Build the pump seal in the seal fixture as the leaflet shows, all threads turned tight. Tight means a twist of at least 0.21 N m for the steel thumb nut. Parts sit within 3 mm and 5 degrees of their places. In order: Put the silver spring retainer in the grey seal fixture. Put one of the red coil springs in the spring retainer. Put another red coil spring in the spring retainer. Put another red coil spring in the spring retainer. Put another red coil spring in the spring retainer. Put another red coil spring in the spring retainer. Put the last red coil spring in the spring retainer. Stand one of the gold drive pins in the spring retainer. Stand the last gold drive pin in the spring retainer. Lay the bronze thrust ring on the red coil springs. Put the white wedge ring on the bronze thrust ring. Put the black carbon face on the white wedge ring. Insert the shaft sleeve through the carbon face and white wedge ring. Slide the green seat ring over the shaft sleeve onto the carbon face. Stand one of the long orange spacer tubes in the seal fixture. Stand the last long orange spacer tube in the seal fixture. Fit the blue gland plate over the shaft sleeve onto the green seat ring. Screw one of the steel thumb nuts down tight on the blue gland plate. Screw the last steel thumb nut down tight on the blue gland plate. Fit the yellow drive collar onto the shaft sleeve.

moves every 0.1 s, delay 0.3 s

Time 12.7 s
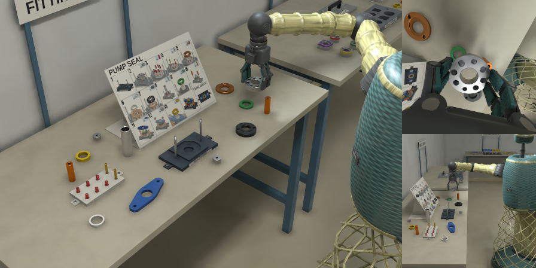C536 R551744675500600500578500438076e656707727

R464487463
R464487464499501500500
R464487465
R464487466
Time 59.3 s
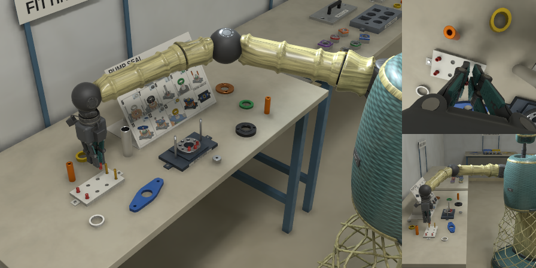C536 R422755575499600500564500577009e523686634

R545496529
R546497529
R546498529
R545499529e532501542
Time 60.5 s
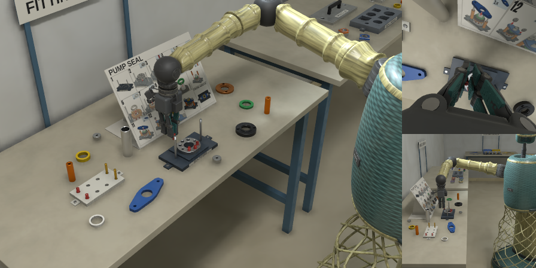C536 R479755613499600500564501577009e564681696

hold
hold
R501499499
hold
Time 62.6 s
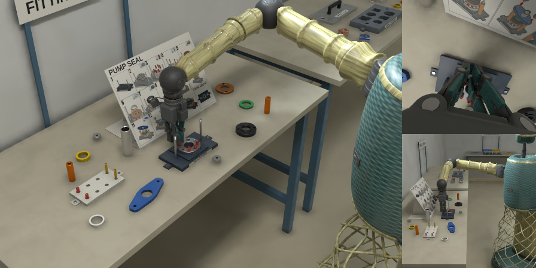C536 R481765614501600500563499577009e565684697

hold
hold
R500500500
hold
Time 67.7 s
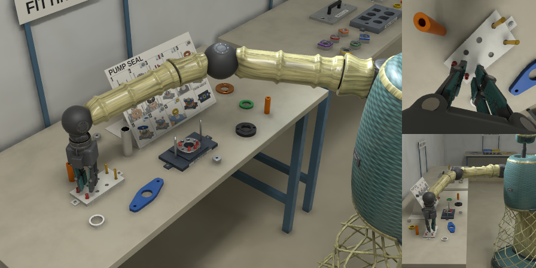C536 R416764554500600500599500484022e518690615

R501508500
R501505500
hold
hold
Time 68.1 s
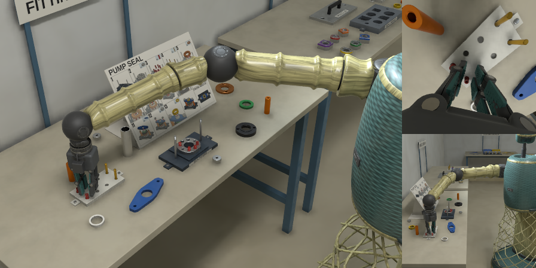C536 R416769554500600501599500484022e518692614

hold
R500500499500500500487
hold
hold
hold
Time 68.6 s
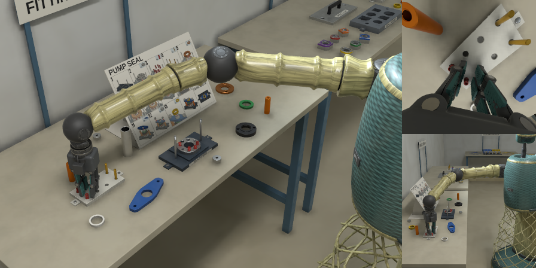C536 R416769554500600501599500484022e518692614

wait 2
R500493500
R501486501
R506479505
R512474510500498500500
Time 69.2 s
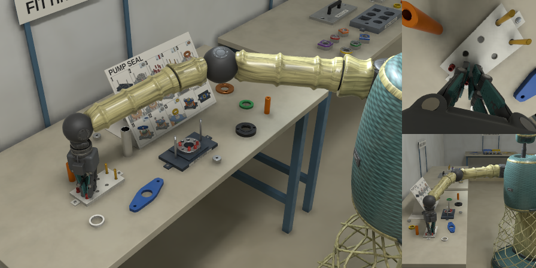C536 R416769554500600501599500484010e518692614

R521475520500495500500
R529480529500493500500
R535485534499493500500
R537489535499492499500
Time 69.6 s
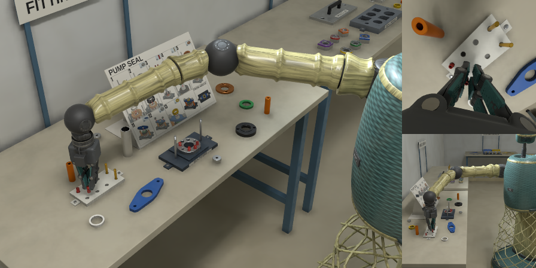C536 R418761556500600501599500485010e519687619

R538493536500491499500
R538495536500492499500
R539497537500492499500
R538498537500491499500
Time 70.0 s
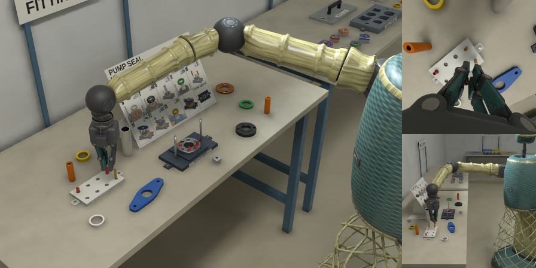C536 R435754572499600500600501498010e529678649

R538499536500492498500e528502544
R538499535500492498500
R538500536500492499500
R538501536500492499500
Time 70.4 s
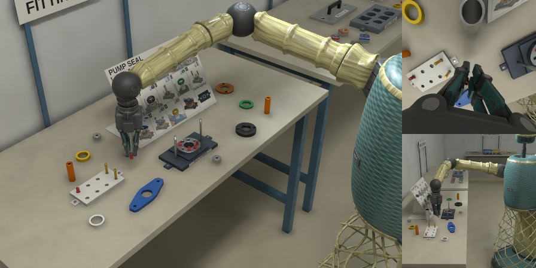C536 R449753586499600500600501509010e539676665

R538503536500491499500
R537504536501491499500
R535506533501493499500
R531507529500494499500
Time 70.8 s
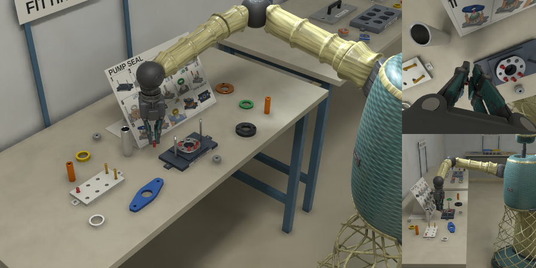C536 R466753602499600500598501521010e553676684

R523510521500495499500
R516513514500496499500
R508512507
R503509502
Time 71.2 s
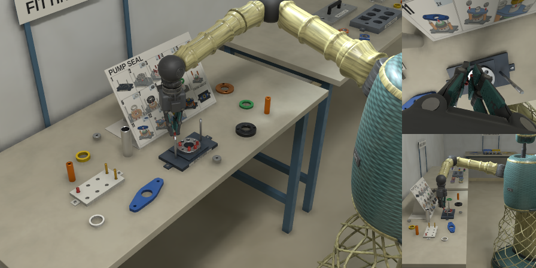C536 R481755617499600500595501532010e568678698

R500505500
hold
hold
hold
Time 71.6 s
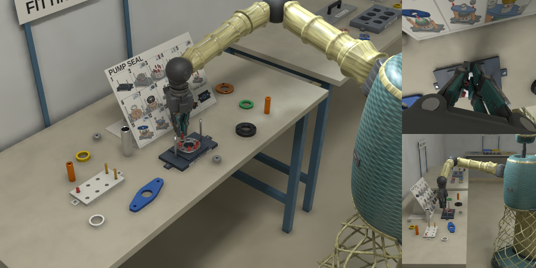C536 R485760621500600500594500535010e571680701

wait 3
R501500499
R501502499
R500503499
R500504499
R500504499
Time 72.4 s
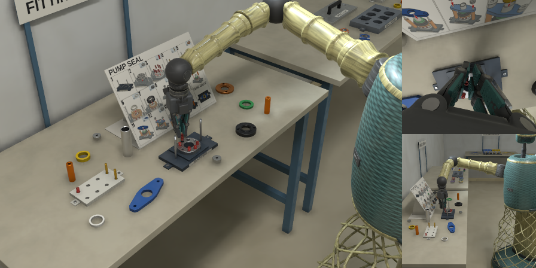C536 R485761621500600500594500535010e571680701

R500504499e499505500
R500504500
R501505500500500500497
R501504499
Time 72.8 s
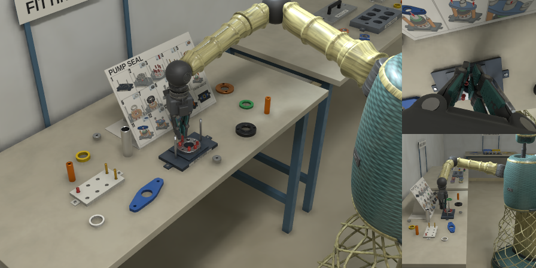C536 R485762621500600500594500535010e571681701

R500504499
R500503499
hold
hold
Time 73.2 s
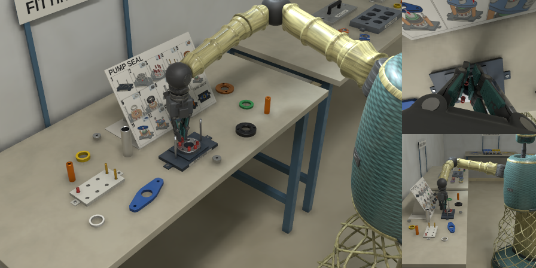C536 R485764621500600500594500535010e571683701

R500500500500500500506
hold
hold
hold
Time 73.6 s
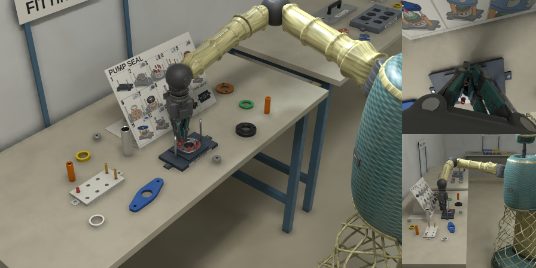C536 R485765621500600500594500535010e571683701

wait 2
R500494499
R499488498
R495482495501502500500
R488480490501504500500
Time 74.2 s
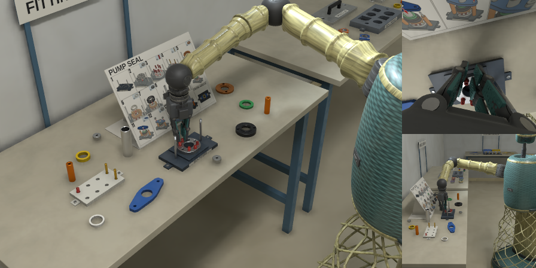C536 R485765621500600500594500535016e571682701

R476483481500508500500
R467488473500511500500
R462492469500512500500
R460495468500513501500e464498465
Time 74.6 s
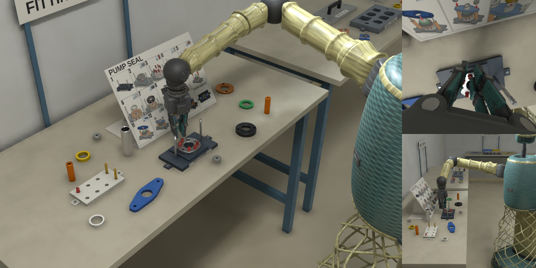C536 R483758619500600501595500532016e569680699

R460497468500514501500e465502464
R460499468500513501500
R460501468500513501500
R460501467500514501500
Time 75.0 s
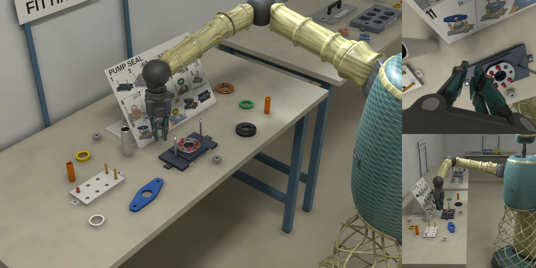C536 R467755606501600501599499514016e554677685

R460501467500513501500
R460502468500513501500
R459502468500514501500
R459502468500513501500
